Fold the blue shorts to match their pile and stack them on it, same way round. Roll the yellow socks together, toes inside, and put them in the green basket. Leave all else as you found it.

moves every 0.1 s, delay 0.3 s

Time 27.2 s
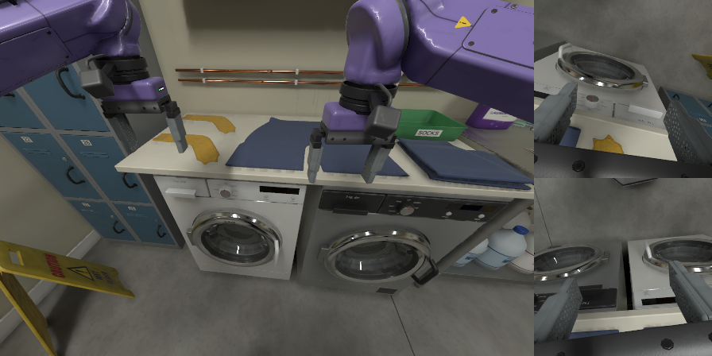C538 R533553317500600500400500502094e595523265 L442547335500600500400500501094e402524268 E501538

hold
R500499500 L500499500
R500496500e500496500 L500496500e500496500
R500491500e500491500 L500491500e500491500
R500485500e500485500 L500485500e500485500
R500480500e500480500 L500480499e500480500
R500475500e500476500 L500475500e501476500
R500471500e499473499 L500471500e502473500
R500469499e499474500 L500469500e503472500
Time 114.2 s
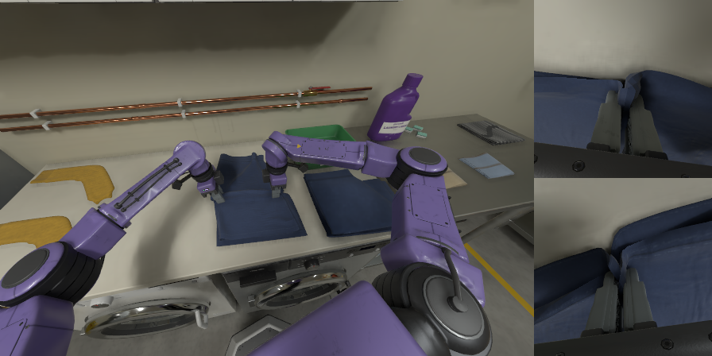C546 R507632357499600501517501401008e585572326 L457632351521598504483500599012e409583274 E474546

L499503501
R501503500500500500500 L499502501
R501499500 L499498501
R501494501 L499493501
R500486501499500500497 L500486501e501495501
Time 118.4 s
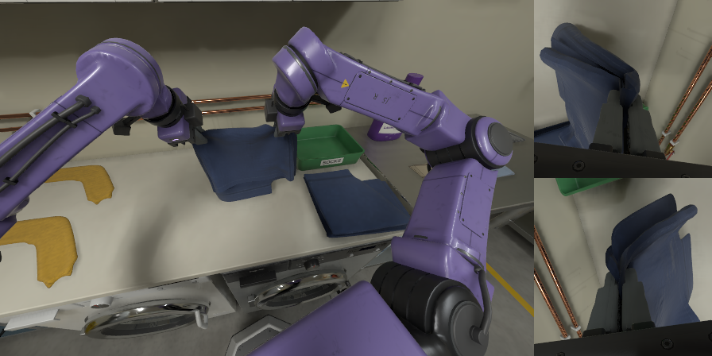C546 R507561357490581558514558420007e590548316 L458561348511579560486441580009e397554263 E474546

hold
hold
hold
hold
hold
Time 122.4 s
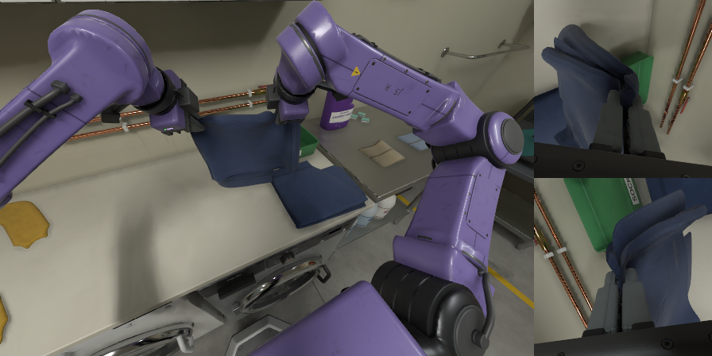C546 R508555357489577563513564424007e593546313 L458555348510575565487436576009e399553266 E474546

B500500422
B500500428
B500500436
B500500446
B500500456
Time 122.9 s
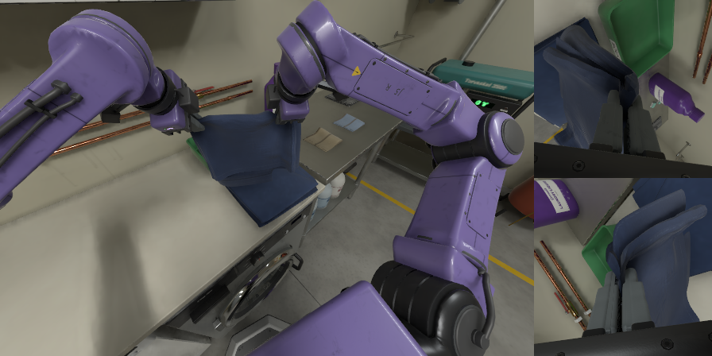C546 R508555357489577563513564424007e593546313 L458555348510575565487436576009e399553265 E474546

R498499499 B500500468
L498499499 B500500480
hold
R498500499 L497500498
hold
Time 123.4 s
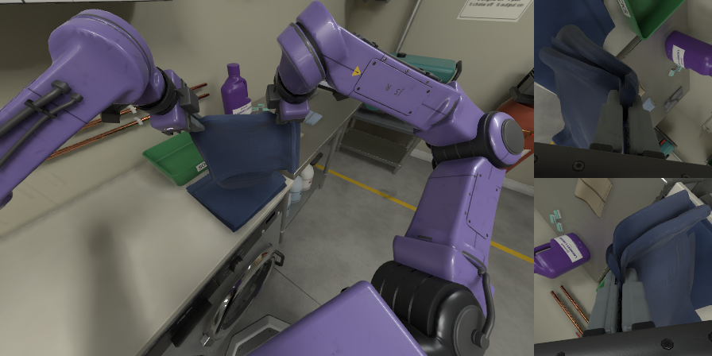C546 R508555357489577563513564424007e590546315 L458555348510575565487436576009e398553263 E474546

L499500499
hold
hold
hold
hold
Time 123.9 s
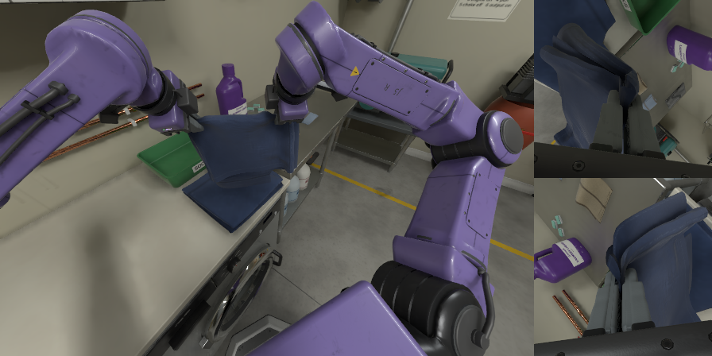C546 R507555357489577563513564424007e590546316 L458555348510575565487436575009e398553262 E474546

hold
hold
hold
hold
hold
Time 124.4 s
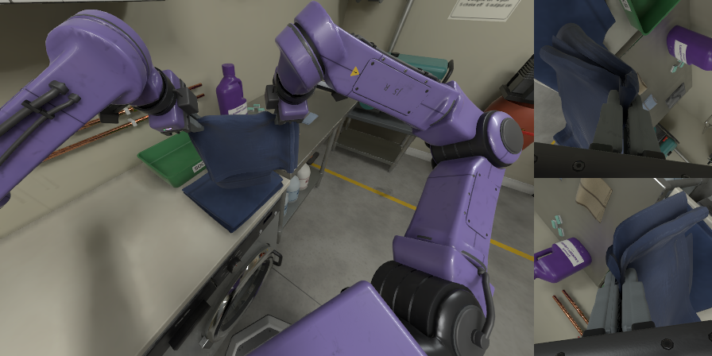C546 R507555357489577563513564424007e590546316 L458555348510575565487436576009e397553262 E474546

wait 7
R497500503500499500500 L498500500500498500500
R494500507501497500500 L495500502501497500500
R490500513501495501500 L492500504501494501500
R486499517501493501500 L489500505501493501500
R485499520501492501500 L488499506501492501500
R484500520502491501500 L488499506502492501500
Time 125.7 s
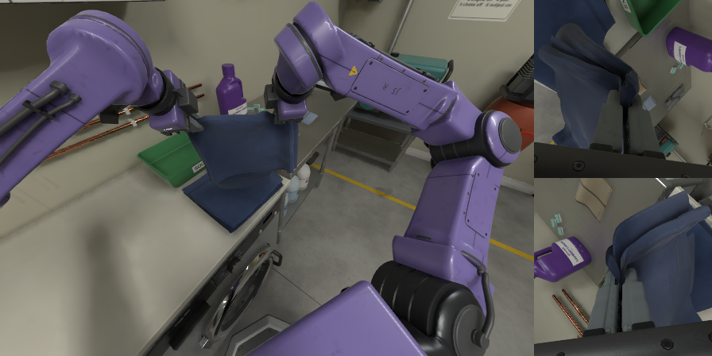C546 R506555358488576563514565425007e589546317 L457555348508575566485435575009e397552262 E474546

R484500520502491501500 L488499506502491501500
R484499519502491501500 L489500505502491501500
R484499519502492501500 L489500505501491501500
R484499519502492501500 L489500506501492501500e503499502
R484500519502492501500 L489499506501492501500
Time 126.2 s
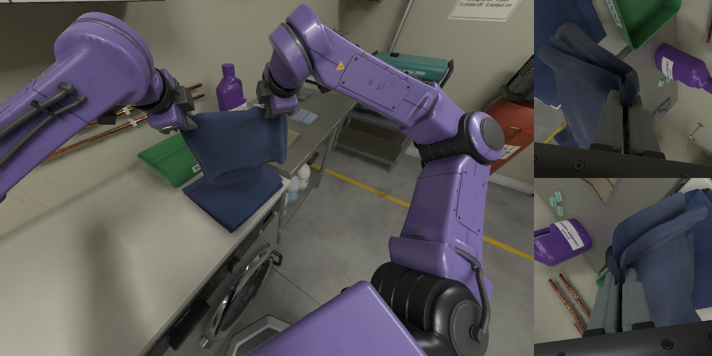C546 R499555367479575562523566428007e586548320 L452555351499573568477434571009e398550261 E474546

R483499519502491501500 L490499506502492501500
R483500519502491502500 L490500505502491501500
R483499519502492502500 L490500505502491501500
R484500518501492501500 L490500506501491501500
R483499518502492501500 L490499506501492501500
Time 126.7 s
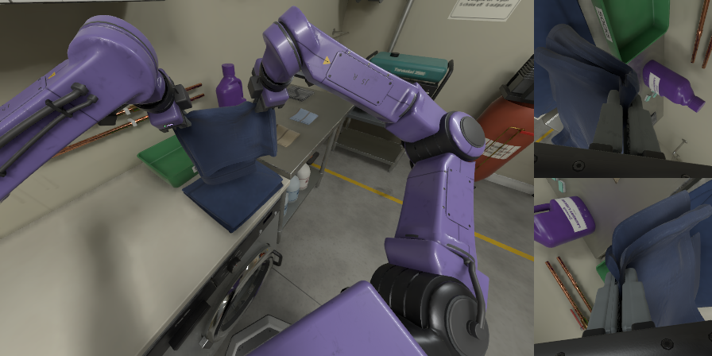C546 R492555376470574561532568433007e582550322 L447555354489572569469432567009e399549262 E474546

R483500518502491501500 L490499506501492500500
R482499518502491501500 L491499506502492500500
R483499518501492501500 L491499506502491501500
R482499517502492501500 L491500506501491501500e507499505
R483500517502492501500 L491500506501491501500
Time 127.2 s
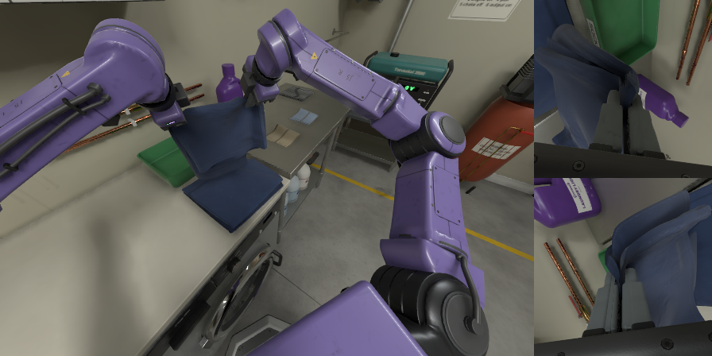C546 R484555384461572558539569439007e576551325 L443555357480571568461431561009e401547262 E474546

R482500518502491501500 L491500506501492501500
R482499518502491501500 L491500506502492501500
R482499517502491501500 L491499506502492501500
R482499516502492501500 L492499507502491501500
R482499516502492501500 L493499507501491501500
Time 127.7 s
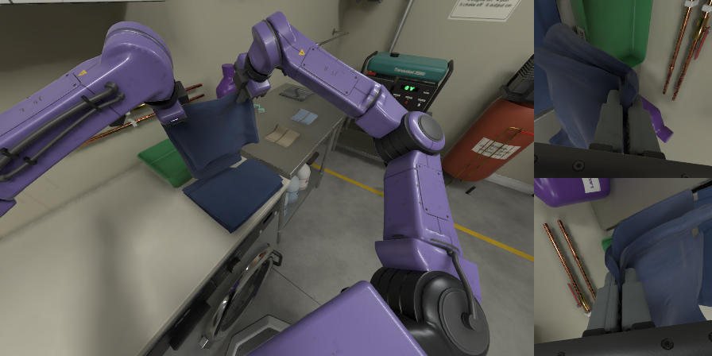C546 R477556392454571554545570445007e570552328 L439555360471569566455429555009e404547264 E474546

R482499517502492501500 L493500507501492501500
R482499516502492502500 L493500506501492501500
R485500513501493501500 L493500505501493501500
R488500510501495501500 L494499504501494500500
R494499506501497501500 L498499502501497500500
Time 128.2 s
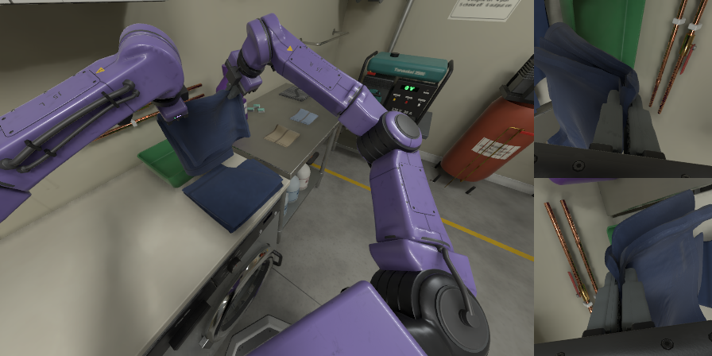C546 R468555400446569548551572454007e559553330 L435555363461568562449428546009e408545266 E474546

hold
hold
R500498499501500500500 L500499499
R500499499
hold
